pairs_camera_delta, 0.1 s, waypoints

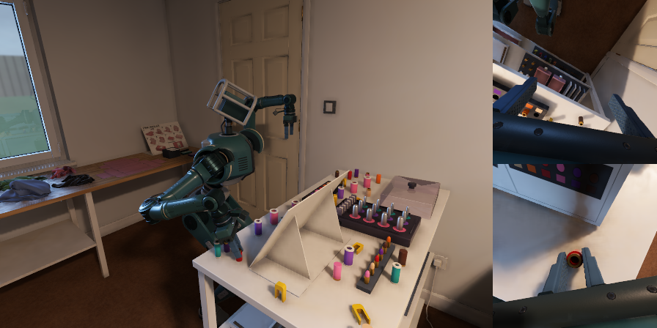R -27 305 940, 39 89 22, -14 30 -94, 23. L 260 -179 1644, 3 95 30, 39 -29 88, 110. Base. Camera 603, -3 -95 -30

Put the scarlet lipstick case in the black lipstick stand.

R: position x=+3 y=-18 z=-1 rotation rx=+0.1 ry=+0.0 rz=+0.0 grip=-10 | base forward=+0 left=+0 turn_left=+0.0
